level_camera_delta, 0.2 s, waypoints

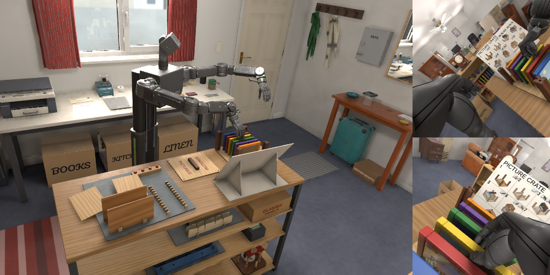R 311 929 1736, 16 98 8, 57 -2 -82, 13, tips 12 26 105, 18 52 105, 3 51 106, -11 50 102, -23 49 92. L 472 764 2010, 5 98 -20, -24 21 95, 81, tips 13 10 103, 18 -89 104, 3 -90 105, -11 -90 102, -24 -88 86. Base. Camera 1079, 4 48 87, 100 -9 0

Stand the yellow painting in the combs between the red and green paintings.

R500488500500500500504t500498500i500502500m500502500r500504500l500504500 L500500500 B500500500
